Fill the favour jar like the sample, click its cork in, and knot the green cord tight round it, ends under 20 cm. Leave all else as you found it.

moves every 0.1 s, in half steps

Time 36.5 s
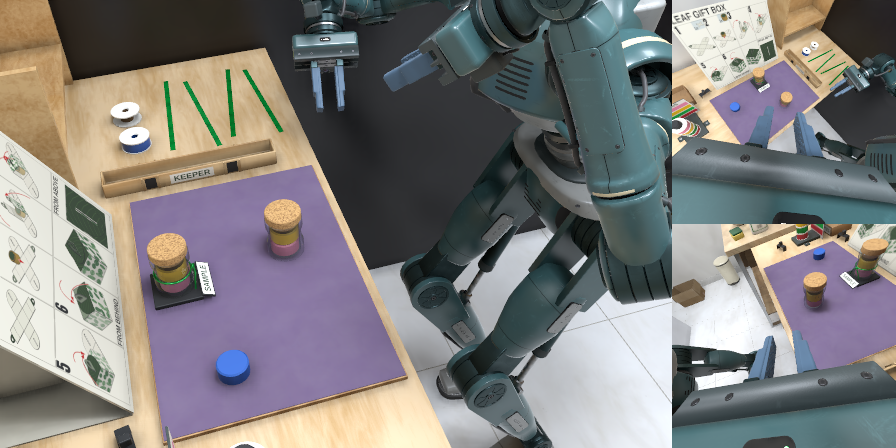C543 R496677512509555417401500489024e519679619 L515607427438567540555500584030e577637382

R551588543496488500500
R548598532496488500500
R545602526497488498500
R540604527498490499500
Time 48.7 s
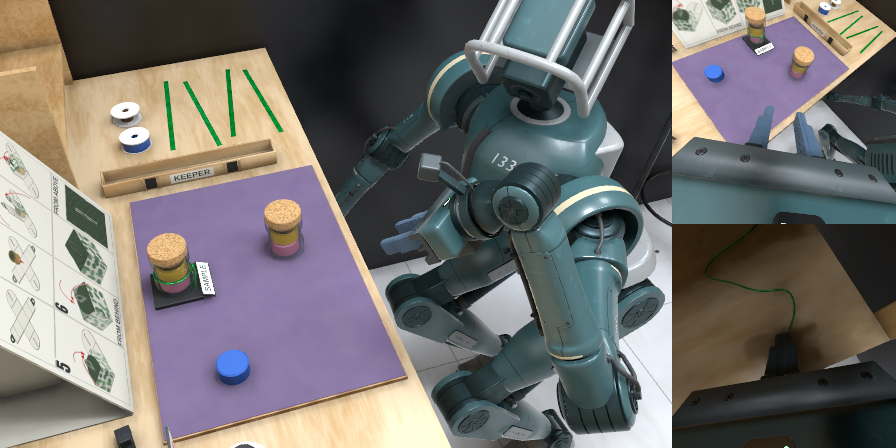C543 R448867587439579496493500600000e526763600 L515670426438567540554500584030e578699382

hold
R501504498
hold
hold
hold
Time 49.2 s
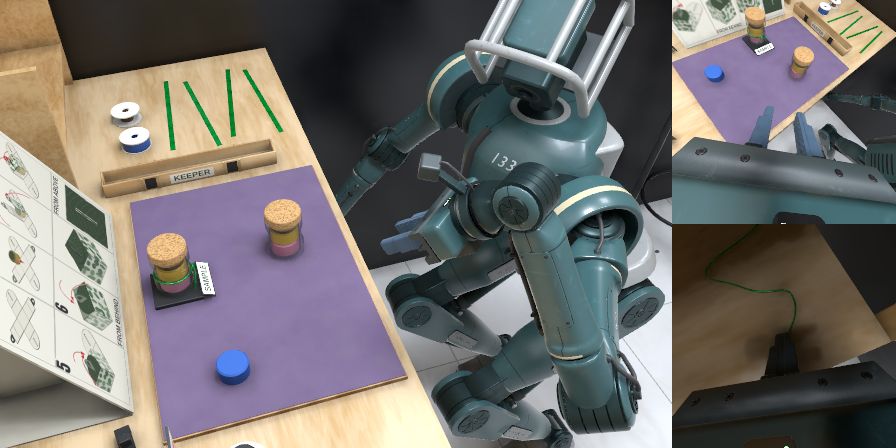C543 R448867587439579496493500600000e525763599 L515670426438567540554500584030e578699382

R499504495
R493504484
R488504477
R484504475
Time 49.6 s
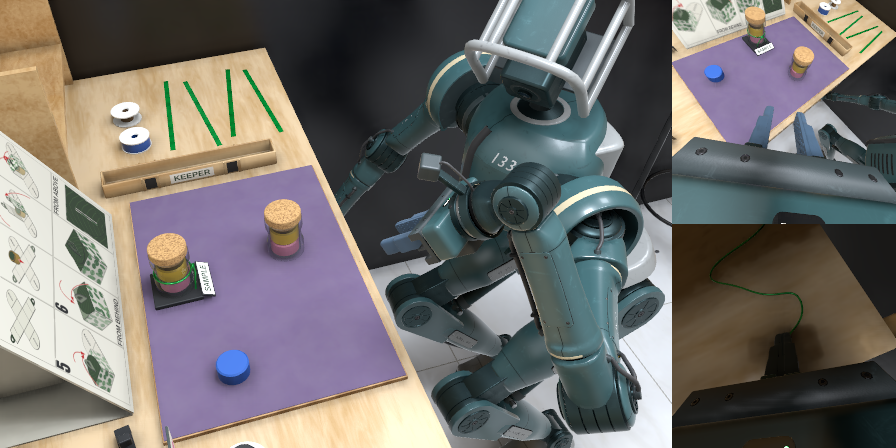C543 R446867585439579496493500600000e524764597 L515670426438567540554500584030e578699382

R494504483
R508504491
R525504501
R539506504
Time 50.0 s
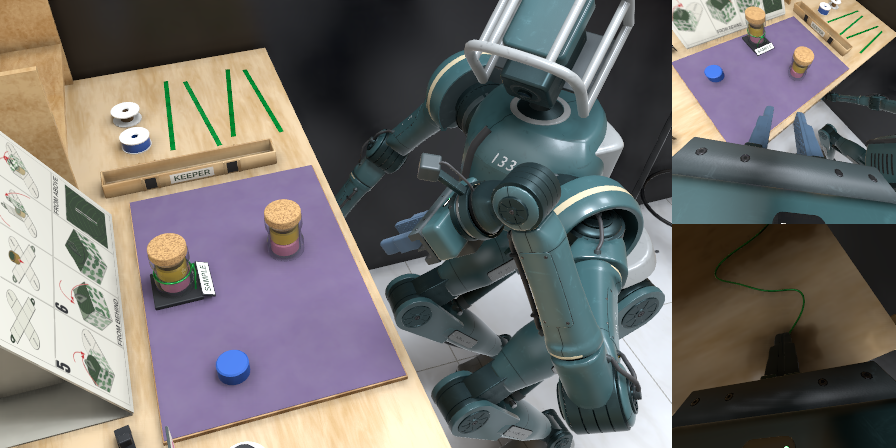C543 R447867583439579496493500600000e524764597 L515670426438567540554500584030e578699382

R549506503
R554506499
R552506498
R548506497
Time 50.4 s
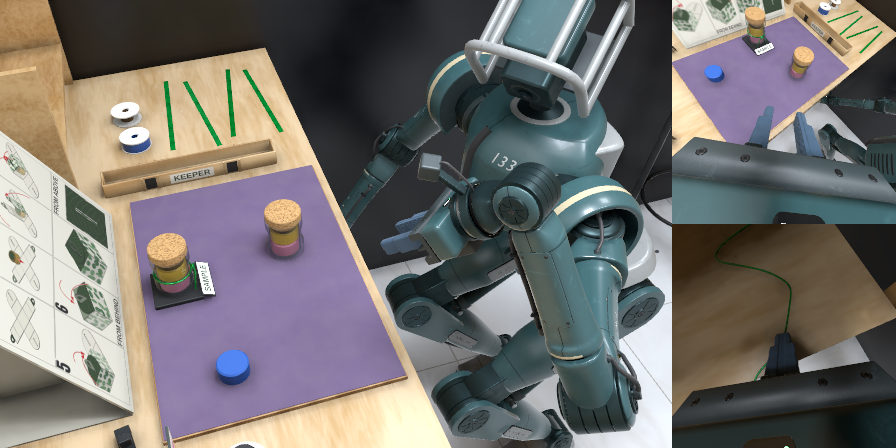C543 R457867583439579496493500600000e532764604 L515670426438567540554500584030e578699382

R537506503
R525506512
R512506523
R503506532
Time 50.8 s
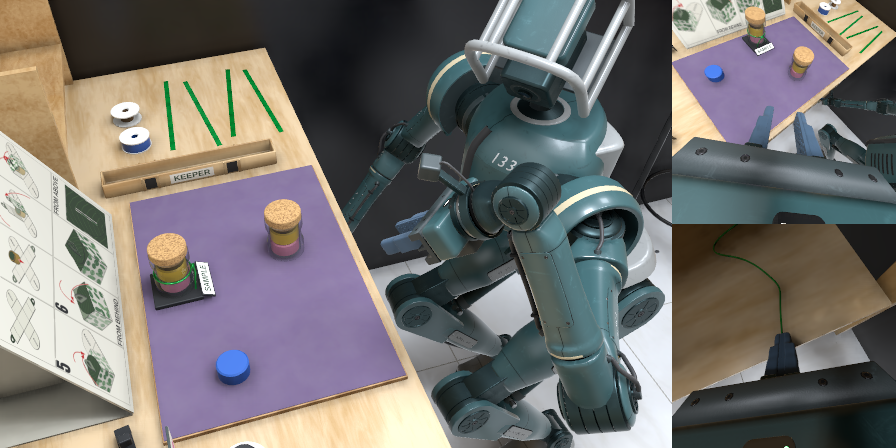C543 R460867585439579495493501600000e536764607 L515670426438567540554500584030e578699382

R499506530
R501506519
hold
hold
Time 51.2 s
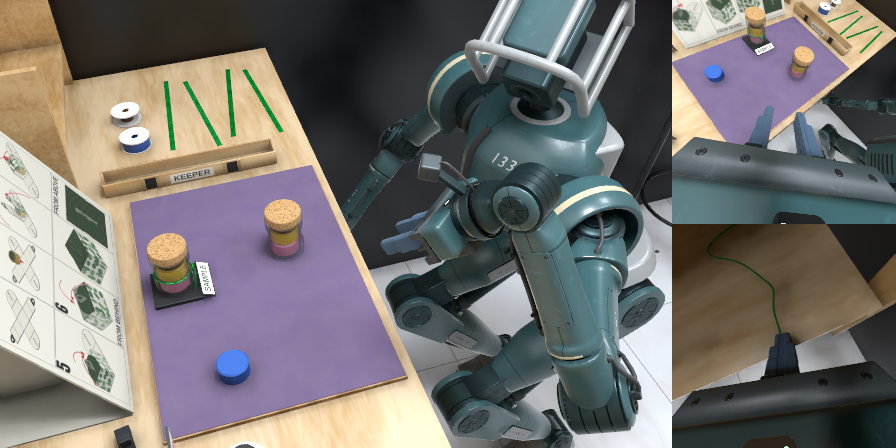C543 R460867587439579495493501600000e535764607 L515670426438567540554500584030e578699382

hold
hold
hold
hold
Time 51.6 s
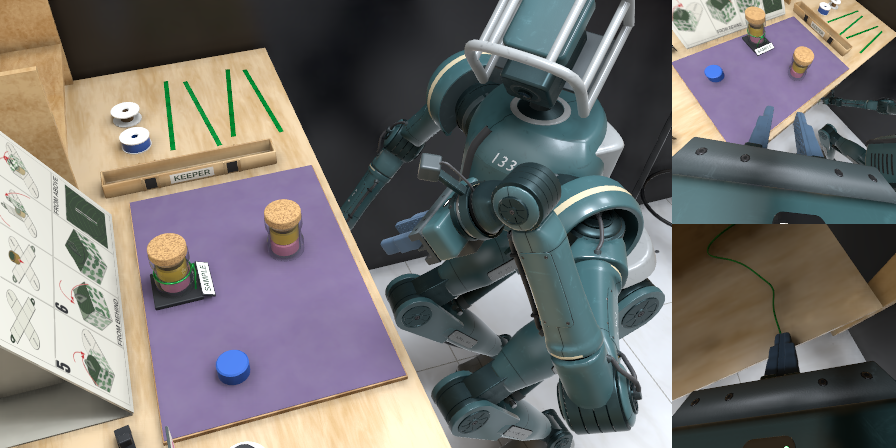C543 R460867587439579495493501600000e535764607 L515670426438567540554500584030e578699382

R503502506503500499510
R508488507503498499509
R517472503501496498521
R536472505500488500500
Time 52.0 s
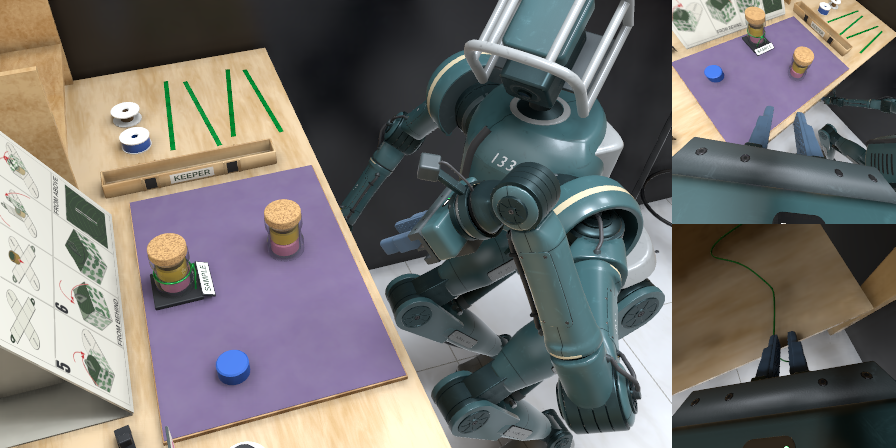C543 R462863588440579494491500600017e536761611 L515670426438567540554500584030e578699382

R554484506500482500521
R554494506501480503500
R541494505501484503500
R526498503499490502500
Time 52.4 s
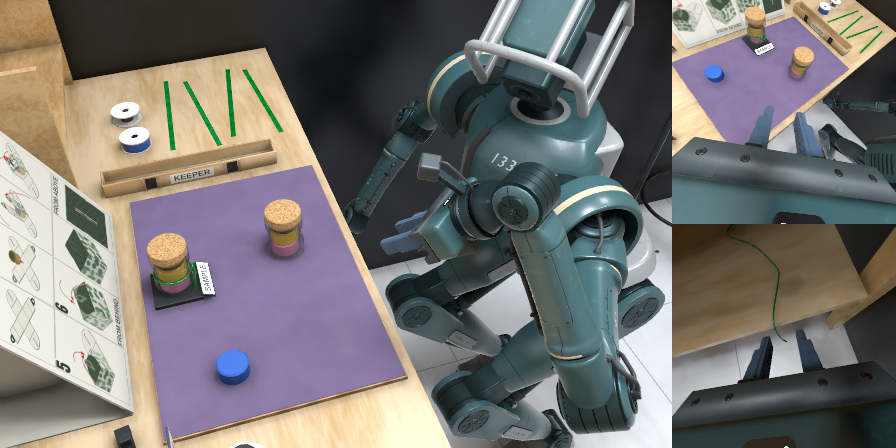C543 R472861589440579487478500598033e544758618 L515670426438567540554500584030e578699382

hold
R500502500500500500500
hold
R500500500
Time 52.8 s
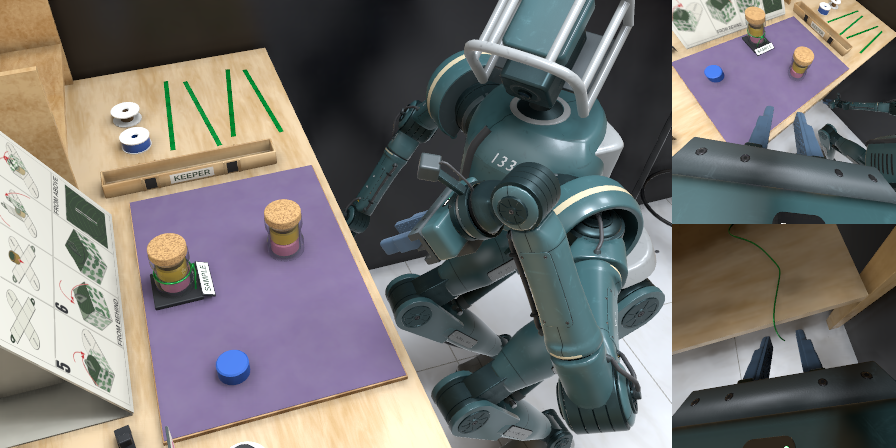C543 R472861589440579486478500597033e545758619 L515670426438567540554500584030e578699382

hold
hold
hold
hold
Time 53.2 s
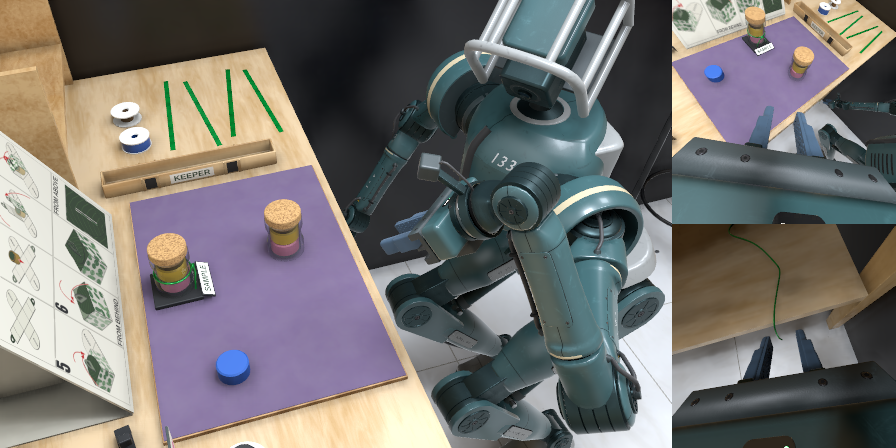C543 R472861589440579486478500597033e545758619 L515670426438567540554500584030e578699382

hold
hold
hold
hold
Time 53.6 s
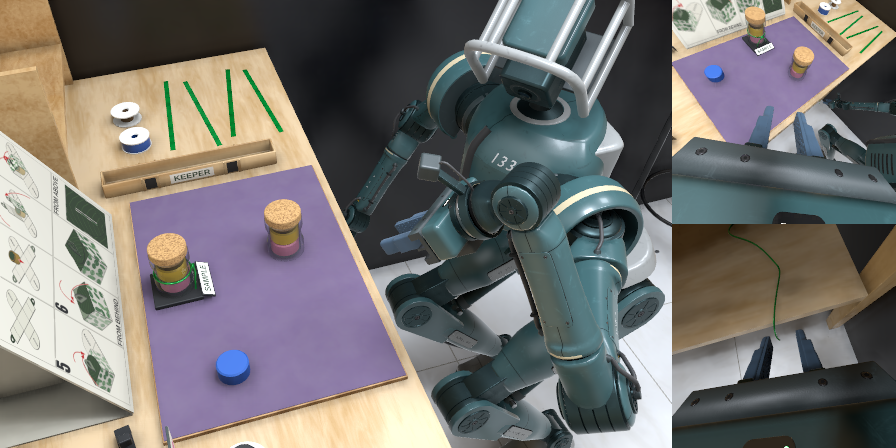C543 R472861589440579486478500597033e545758619 L515670426438567540554500584030e578699382

hold
R493508489498496508497
R491518483496494516495
R490522481495494518500
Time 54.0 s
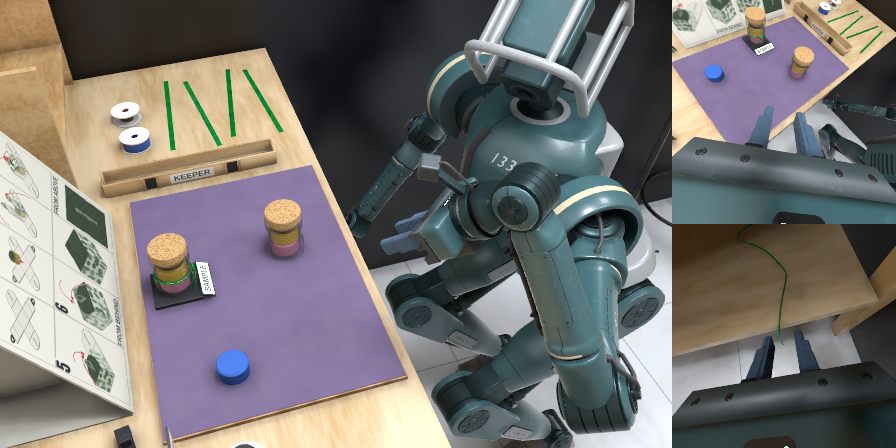C543 R471864587435574483475500597028e550763614 L515670426438567540554500584030e578699382

R498524492496496516500
R497524498497496514500
R506530497497496514496
R501526491497496514500
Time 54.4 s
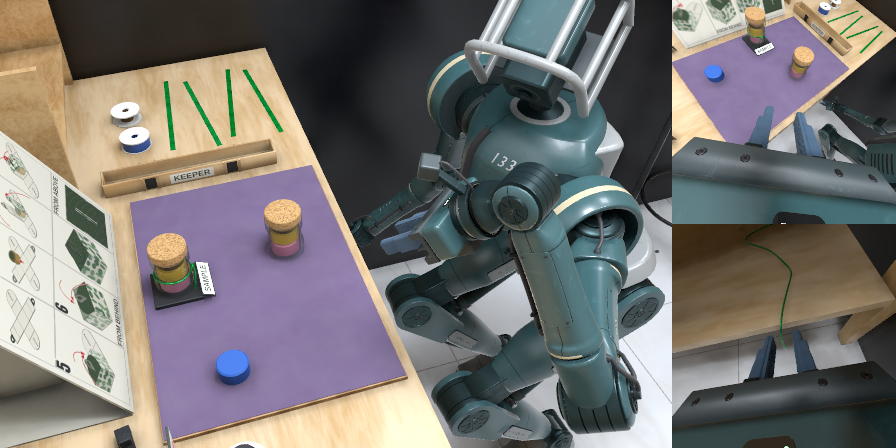C543 R470869586428566478471501596024e559776594 L515670426438567540554500584030e578699382

R501526487497498514500
R490516490
R487514490
R483512497500500500500
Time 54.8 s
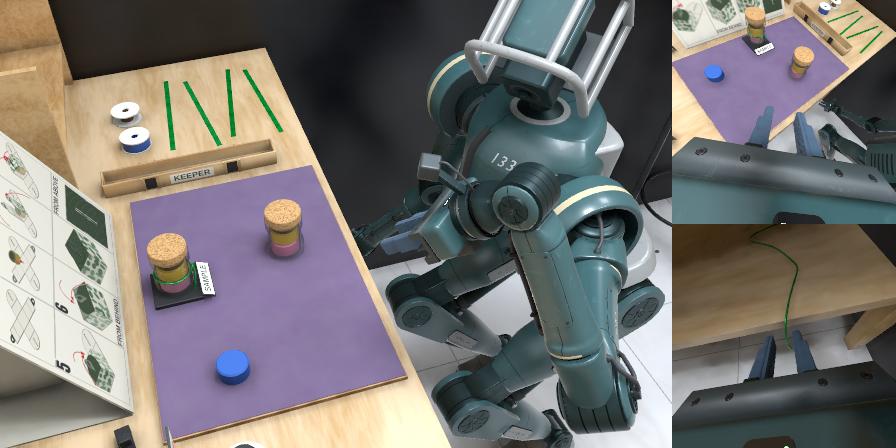C543 R469872584425561477471500596024e553778584 L515670426438567540554500584030e578699382

R484512496
hold
hold
hold
hold
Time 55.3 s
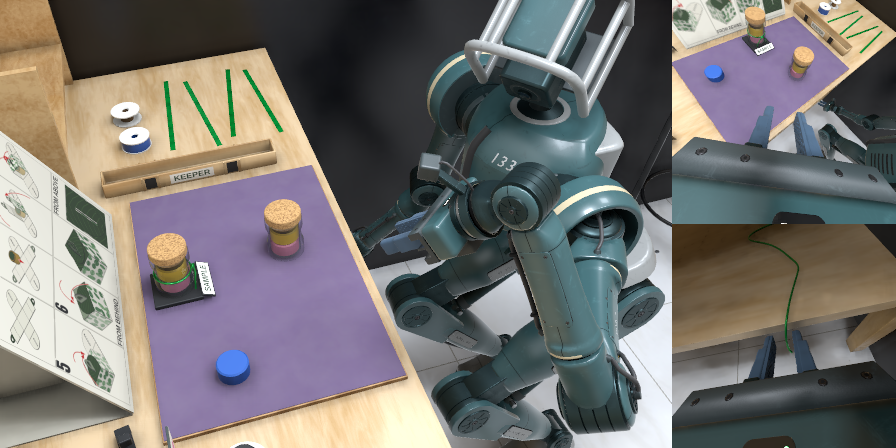C543 R467874583425561477471500596024e548778582 L515670426438567540554500584030e578699382

R495500501500500500497
R492500502500500500476
R492500502
hold
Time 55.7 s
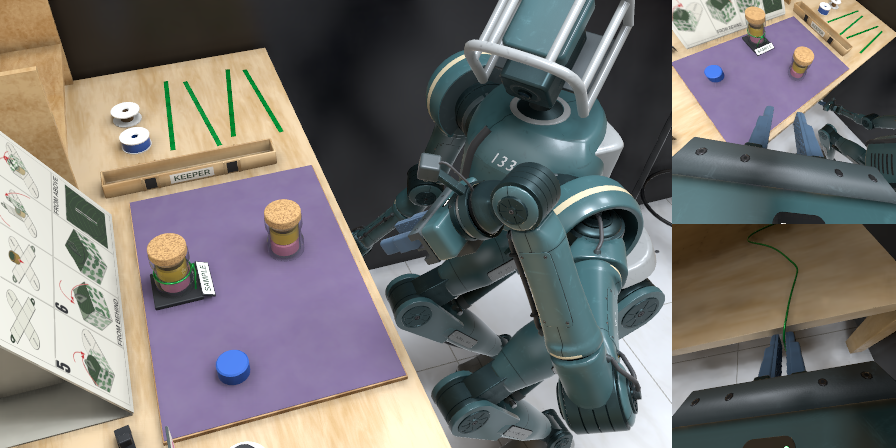C543 R466874584425562477471500596003e546777582 L515670426438567540554500584030e578699382

hold
hold
hold
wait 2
R517494498501486498500
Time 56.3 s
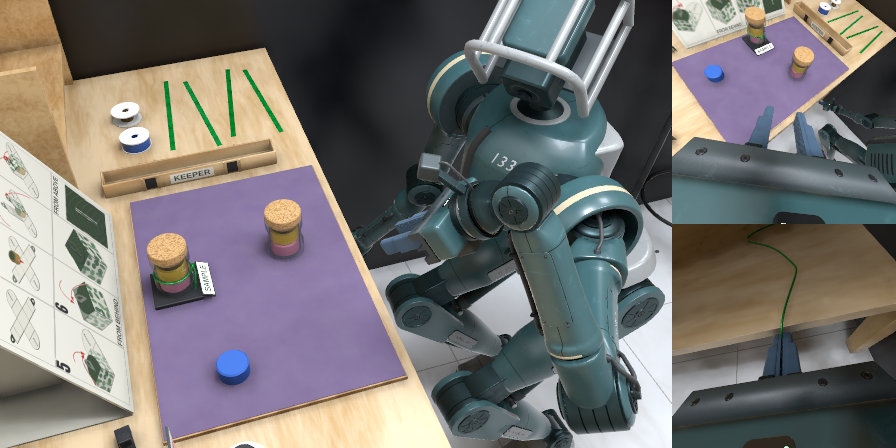C543 R466874584425562476470500595001e546777582 L515670426438567540554500584030e578699382

R537488496504474498500
R547488495505468496500
R547488490503466495500
R546486492503466495500e535492539
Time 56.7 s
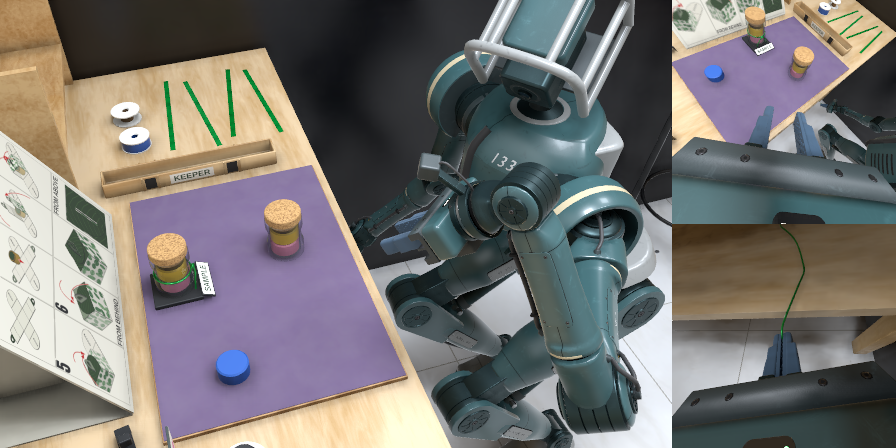C543 R475871582435565461448499586001e555777591 L515670426438567540554500584030e578699382

R550488494503466495500
R547488495503466495500
R547488495503466495500
R547486495502468497500
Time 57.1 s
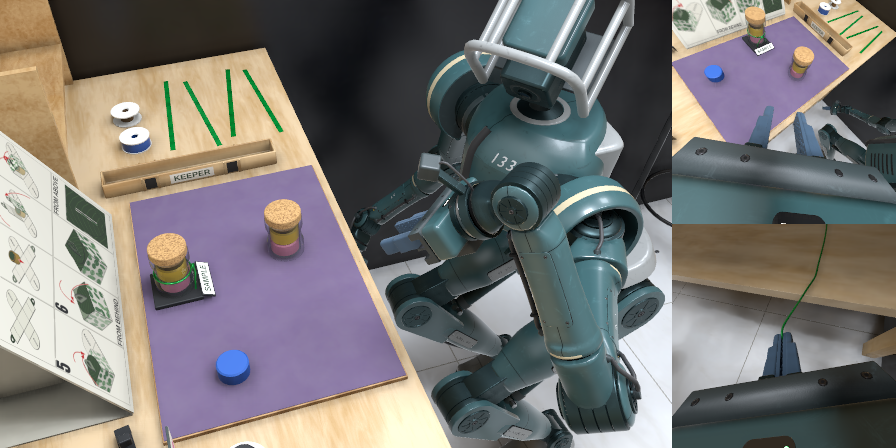C543 R486868581448568448429500570001e561774598 L515670426438567540554500584030e578699382

R544488495502470497500
R530492496502480497500
hold
hold
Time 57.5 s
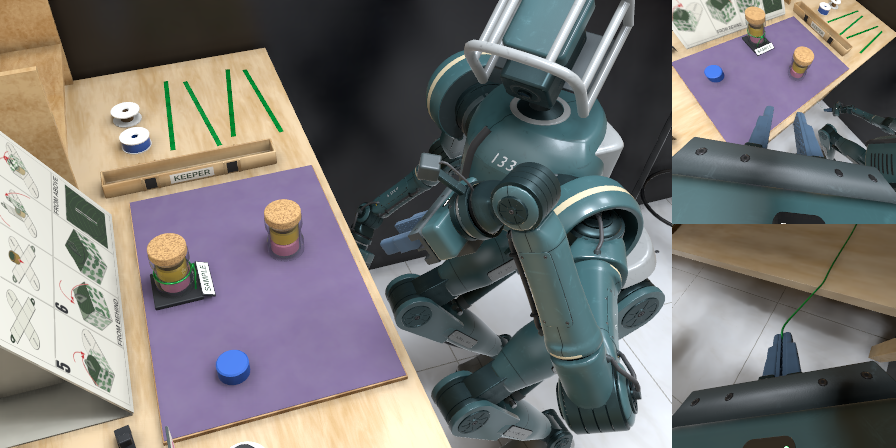C543 R491867580456570443421500562001e563772603 L515670426438567540554500584030e578699382

hold
hold
hold
R497500501
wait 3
R499498502 L500498500
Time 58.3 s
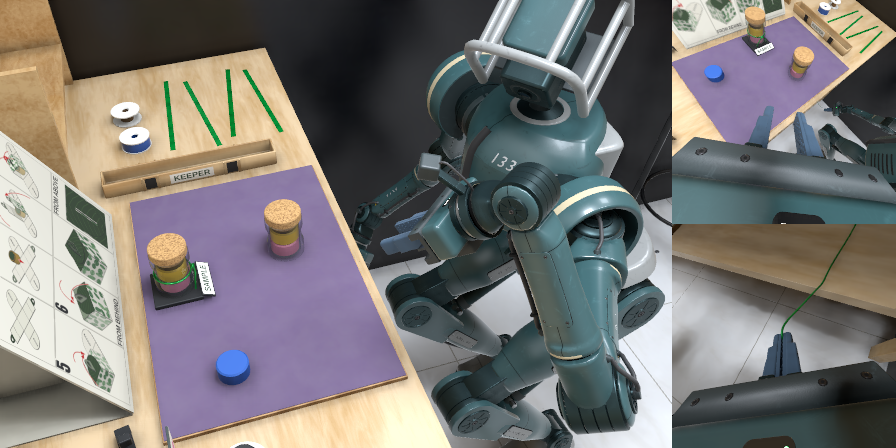C543 R490867580456570443421500562001e563772603 L515670426438567540554500584030e578699382

R499492502e498492499 L500492500e500492500
R500482500e498482499 L500482500e500482500
R500472500e498472499 L500472500e503472499
R500464500e498464499 L500464500e503464499
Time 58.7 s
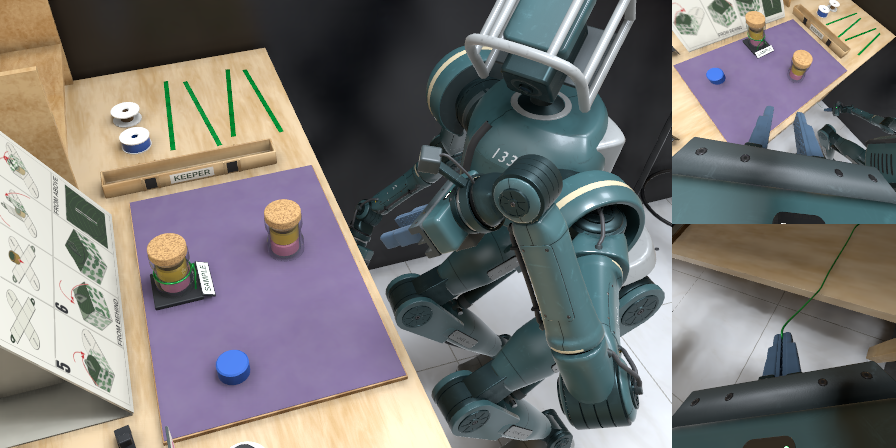C543 R490863581456569443421500562001e563768603 L515667426438567540554500584030e578696382

R500456500e502456501 L500456500e500458500
R500448500e506452506 L500448500e495452501
R500446500e507452508 L500446500e494450503
R500450500e504454505 L500450500e495452501
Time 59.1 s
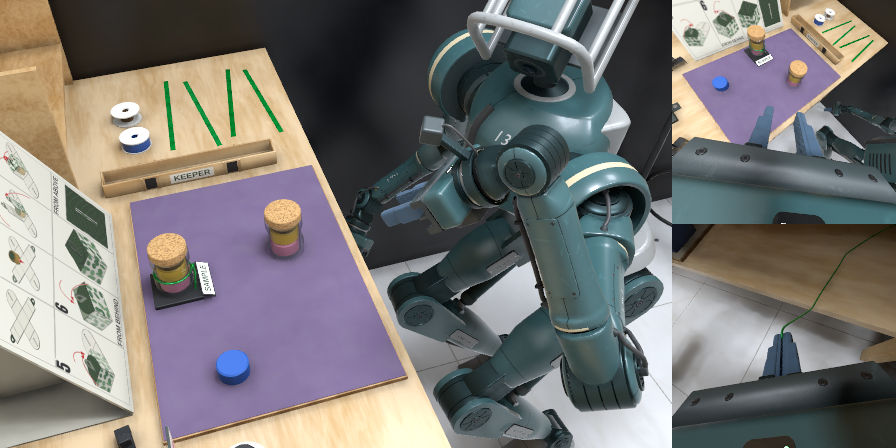C543 R490853581456570444421500562001e564758604 L515656426438567540555500584030e577686382

R501454498e502456501 L500456500e500456500
R501456498e498458499 L500458500e503458499
R501456498e498456499 L500456500e503456499
R500456500e498456499 L500456500e500456500
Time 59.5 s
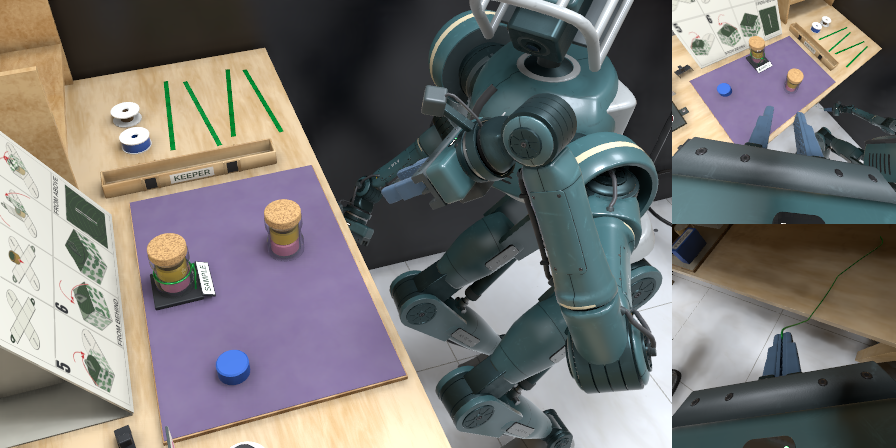C543 R490843581456570443421500562001e564749605 L515647426438567540554500584030e577676382

R500456500e498456499 L500454500e500456500
R500454500e500456500 L500454500e500456500
R500458500e498458499 L500456500e503456499
R500458500e500458500 L500458500e500458500
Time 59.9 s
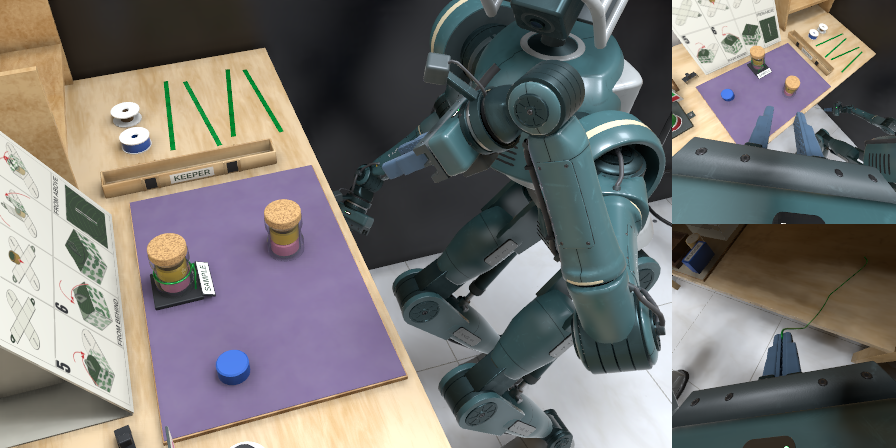C543 R490834581456570444421500562001e564740604 L515637426438567540554500584030e577667382

R498458499e498458499 L500460500e500460500
R500456500e498458499 L500458500e500458500
R500458500e498458499 L500458500e503456499
R500458500e500458500 L500456500e500456500
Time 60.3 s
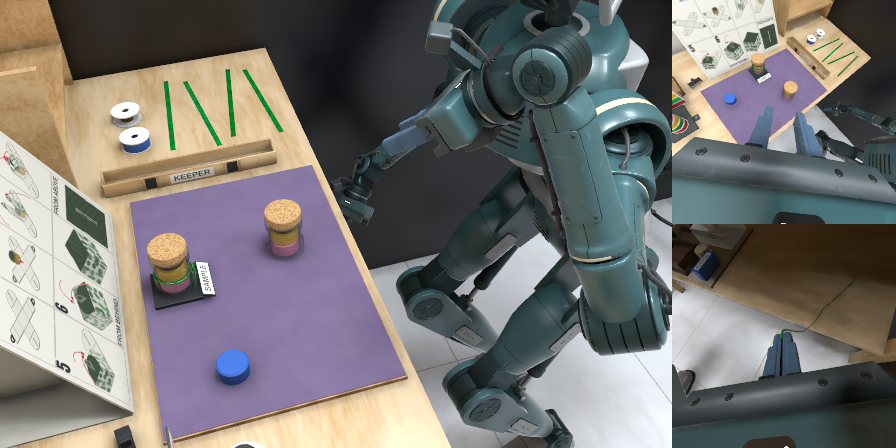C543 R490824581456570443421500562001e564730604 L515628426438567540554500584030e577658382

R500458500e500458500 L500458500e500458500
R500456500e500458500 L500456500e500458500
R500456500e500458500 L500458500e500458500
R500458500e498458499 L500458500e500460500
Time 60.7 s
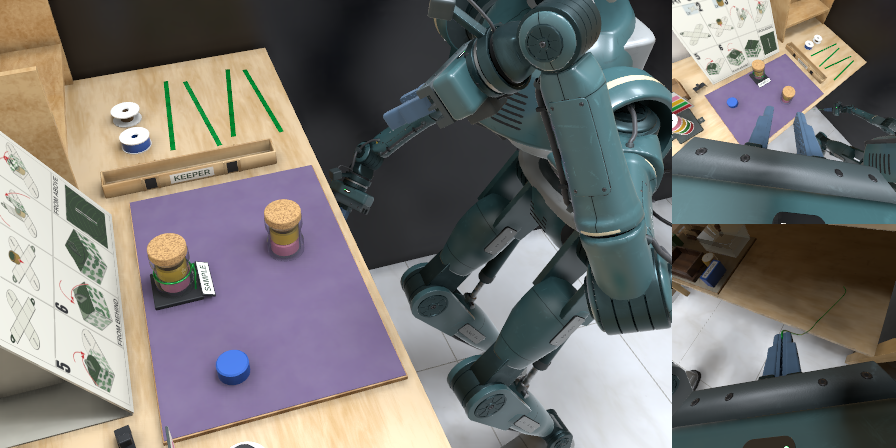C543 R490815581456570443421500562001e564721604 L515619426438567540554500584030e577649382

R500458500e498458499 L500458500e500458500
R500458500e498458499 L500458500e503458499
R500462500e496460495 L500462500e505460499
R500470500e490462490 L500470500e508466498
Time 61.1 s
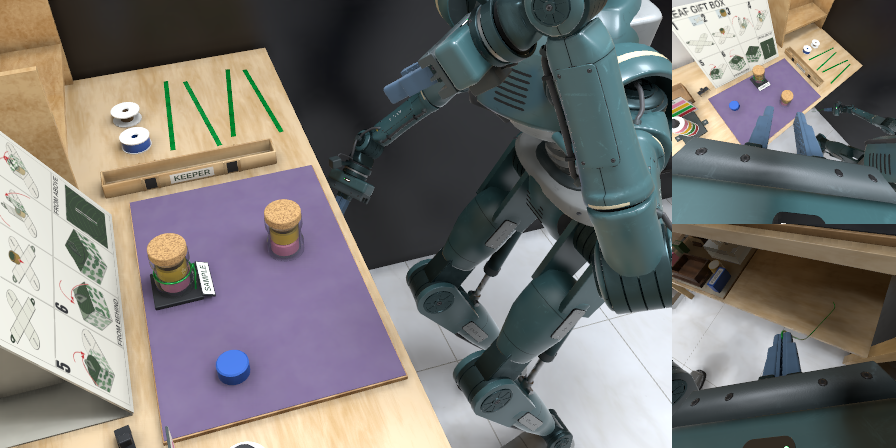C543 R490807581456570443421500562001e564713604 L515610426438567540554500584030e577640382

R500478500e491474492 L500478500e508476498
R500490500e497488498 L500488500
hold
hold
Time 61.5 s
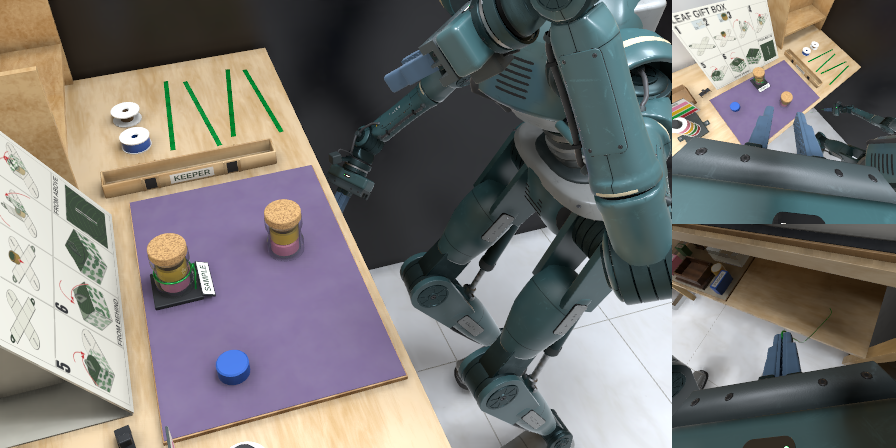C543 R490804580456569443421500562001e562709603 L515608426438567540554500584030e578637382

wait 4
L500500500
hold
hold
hold
R515478481496490502500
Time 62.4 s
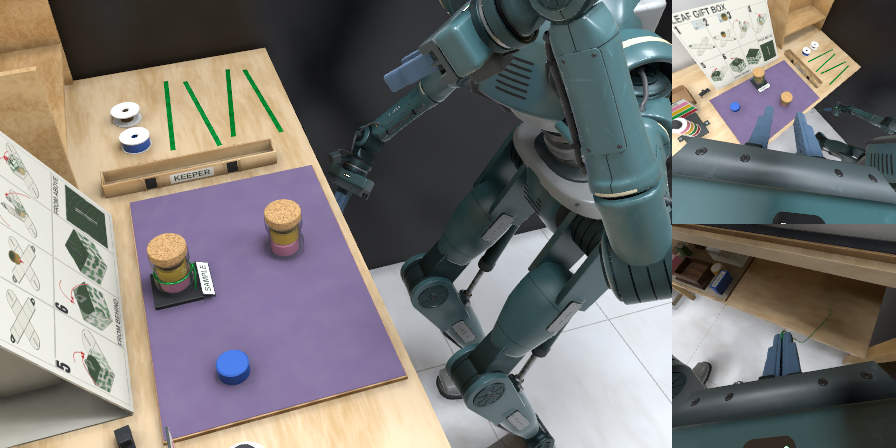C543 R490804580456569443421500561001e562709603 L515608427438567540554500584030e578637382

R531458462493478505500
R543440449490470506500
R545432441488466505500
R544424435488464505500
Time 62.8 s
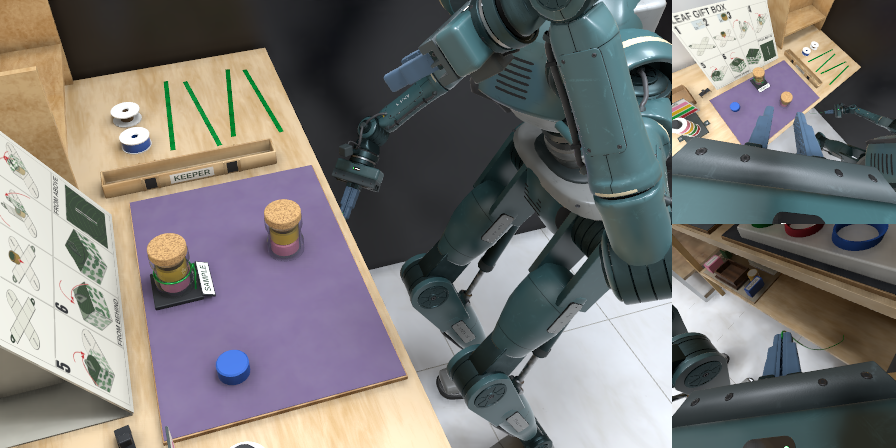C543 R499791569468563430410501543001e570705610 L515608427438567540554500584030e578637382

R541422436488464505500
R538420439490466506500
R532418440491470504500
R529414438495472501500
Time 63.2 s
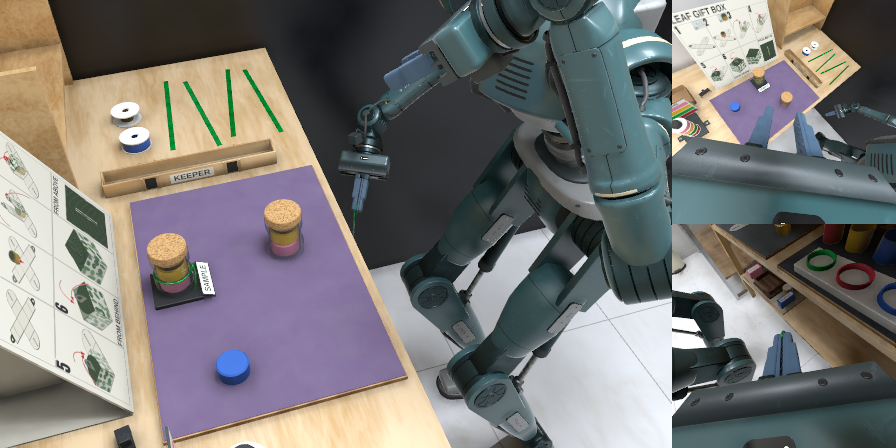C543 R507773556483558420402500520001e573698618 L515608427438567540554500584030e578637382

R522410437499476502500e491466536
R516408440500478500500e482466536
R513406441500478500500e469470533
R508404442500478500500e459474527
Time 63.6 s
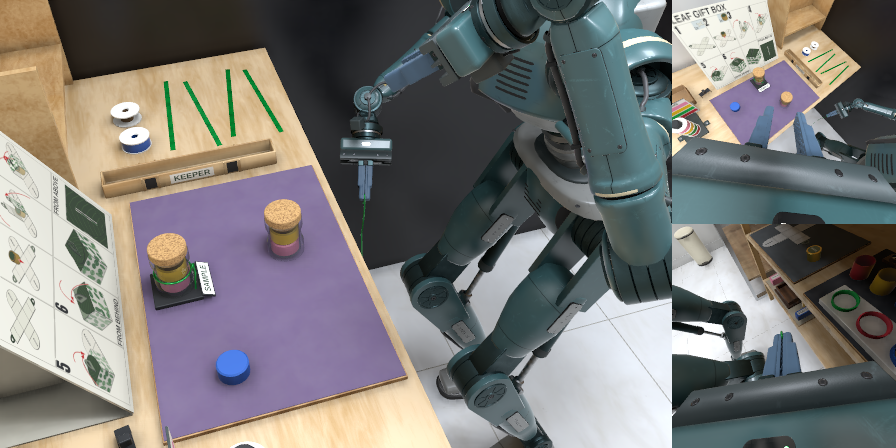C543 R510754543497558419400499504001e569691626 L515608427438567540554500584030e578637382

R505404443500478500500
R504406445500478500500
R504406445500478500500
R505404443500478500500
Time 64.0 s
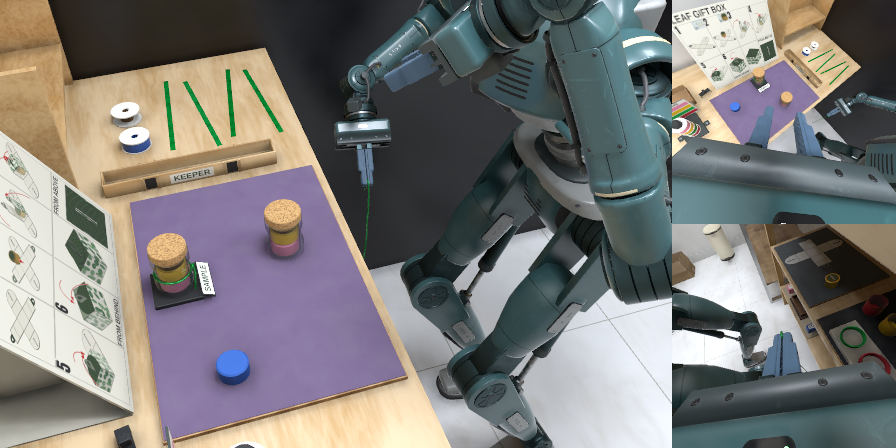C543 R511734532509559420401499488001e558687629 L515608427438567540554500584030e578637382

R505404443500478500500
R505404443500478500500
R504404445500478500500
R504404445501478498500
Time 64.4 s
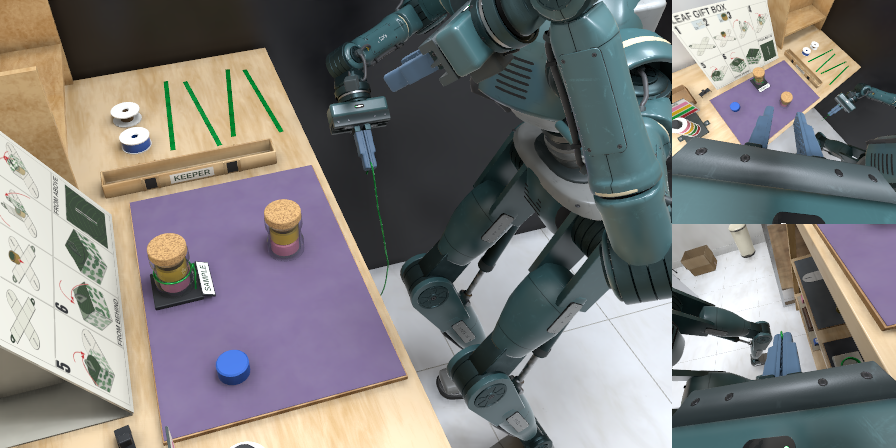C543 R513714520522560423404499472001e544688625 L515608427438567540554500584030e578637382

R505402447501478498500
R507402448500478500500
R507400451500480500500
R505398452497492501500e425506434
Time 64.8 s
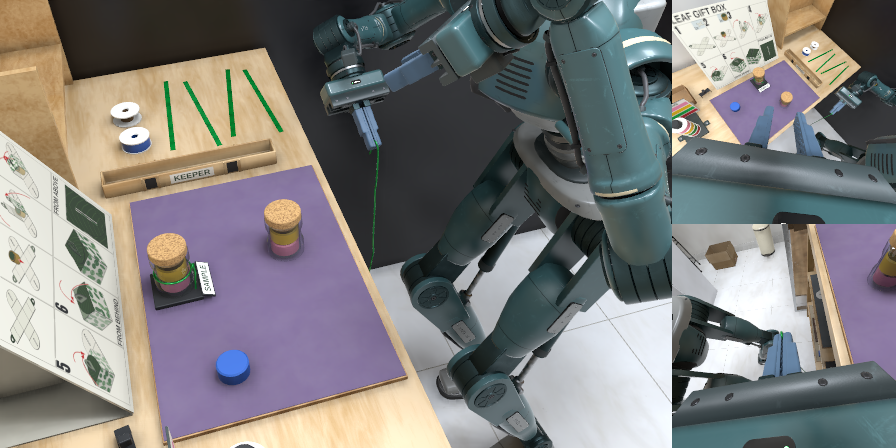C543 R514693509533560427409500458001e526691613 L515608427438567540554500584030e578637382

R502396453496504500500
R504396454494514499500
R503396455492520498500
R503394458492522498500
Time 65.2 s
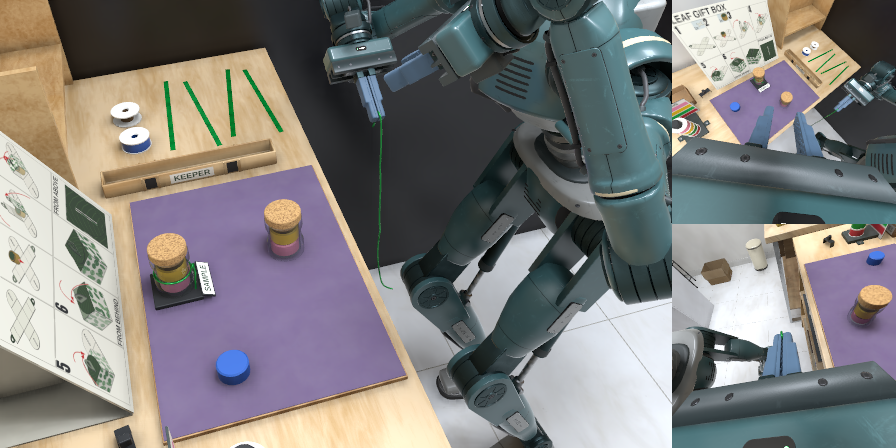C543 R514671500525557422405499469001e512689601 L515608427438567540554500584030e578637382

R502394460494522499500
R503394463494522499500
R503394463492522498500 L499504497
R505392464492522498500e439434426 L496524491498504499500
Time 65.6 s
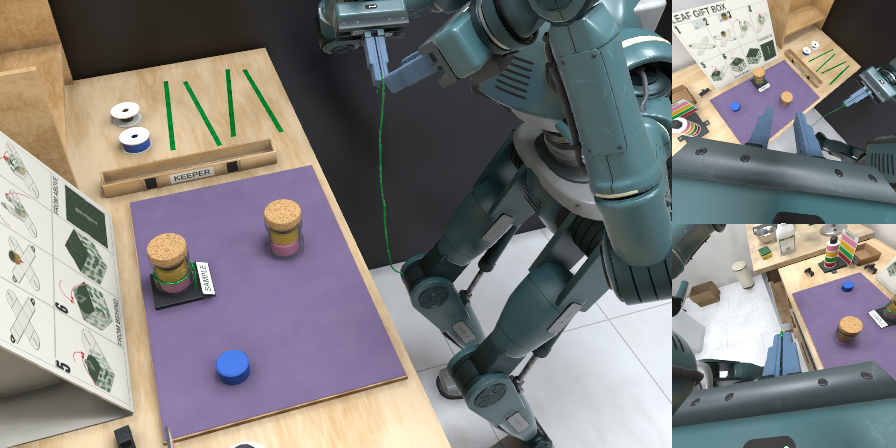C543 R515649492513553416401499484001e497678587 L515608426438567540555500584030e578637382

R503392463491522499500e444422424 L494548483496510495500
R503394463494522499500e451410425 L490570473493514492500
R503394463494522499500 L487584470492516491500
R503394463494522499500 L485592466489518491500
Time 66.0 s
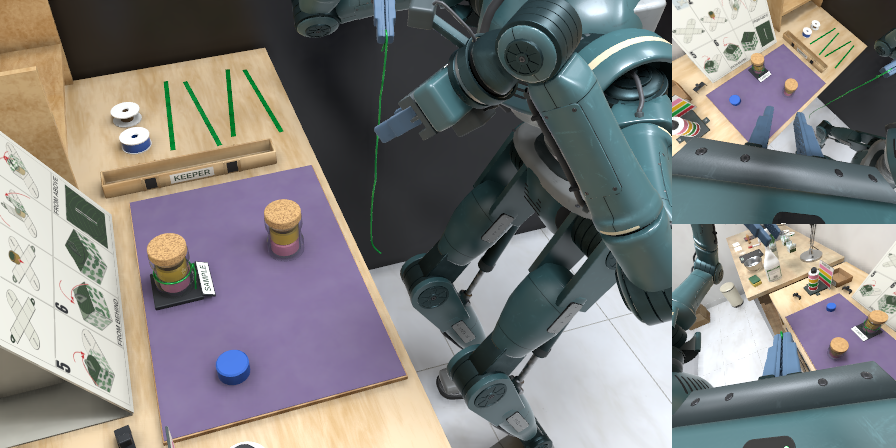C543 R515627484499550413400499500001e487660571 L513624421446572543563501577030e584643381

R502396460493522500500 L486594464489518491500
R497402450493522500500 L486594464490518490500
R492410438494524499500 L488594465490518490500
R484428424499520497500 L486594464490518490500
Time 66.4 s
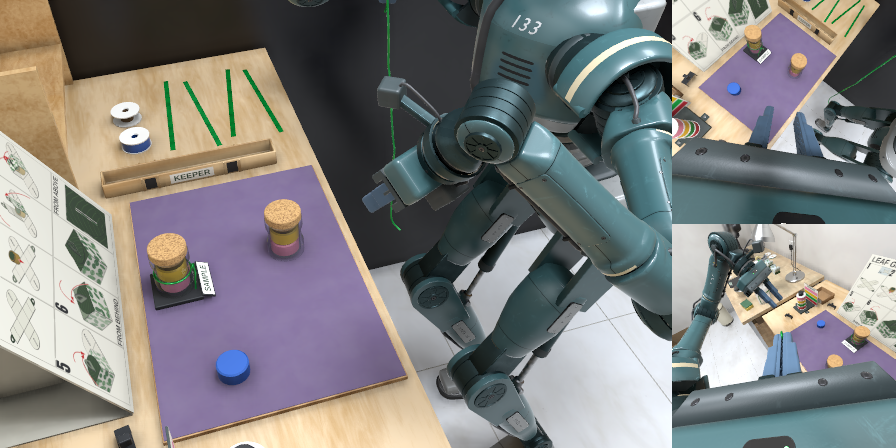C543 R514607472485547413401500517001e485637558 L510643413457579544573502568030e589649381

R478446414506516497500 L486594464489518491500
R471464405511514497500 L486594464487518490500
R469476401511512497500 L488594465488518489500
R463488403511512497500e532460433 L488588468490516490500
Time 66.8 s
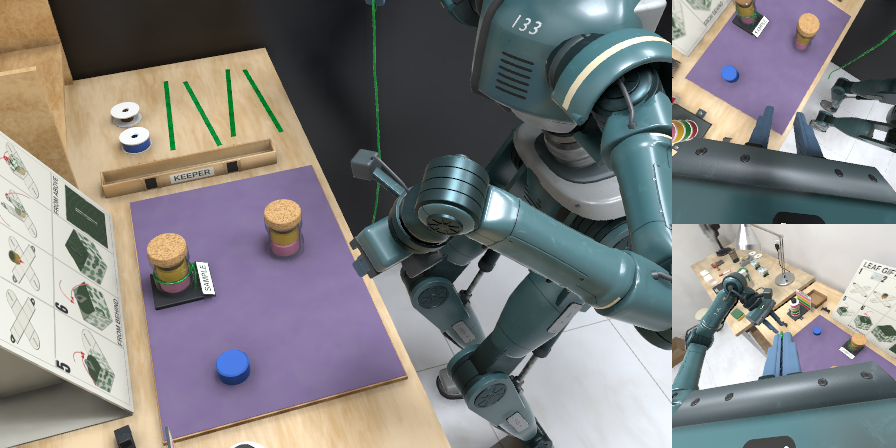C543 R509600452478554419404501526001e490623544 L507663406469585543582501557030e589653381

R454496416513514498500e531468442 L489578471491514492500
R450514458513514498500e516484472 L491562476494512494500
R448528502512514495500e498502503 L494544483496510495500
R452536532510514494500e486516520 L495524493
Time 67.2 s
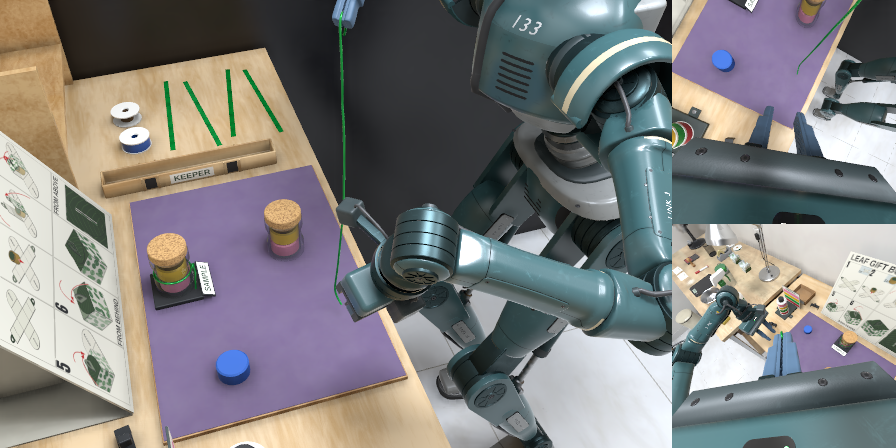C543 R499603446472562427407500536001e494619537 L505675401476588542586499550030e587657382

R460540542510514494500
R471542546509514496500
R479544548509512496500
R483544550509512496500
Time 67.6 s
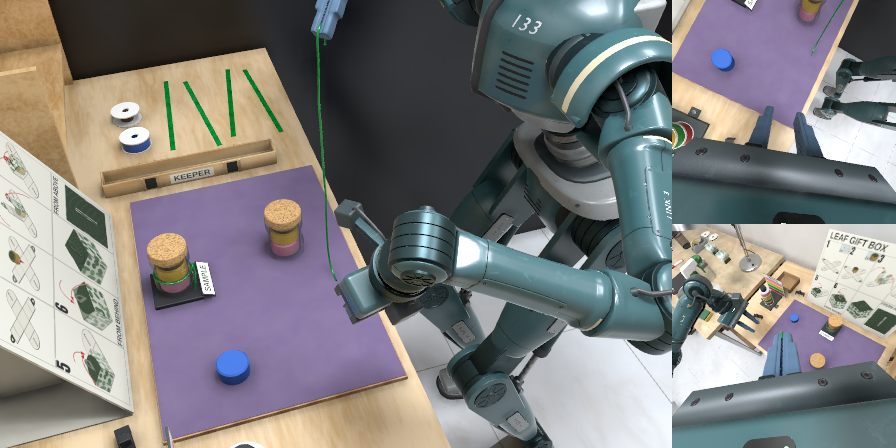C543 R493612455467568434411500545001e490623543 L505675401476588541586500550030e587657382

R483544550509514496500
R484546553507514495500
R484550553507514495500e486512552
R483554555508514493500e487512559
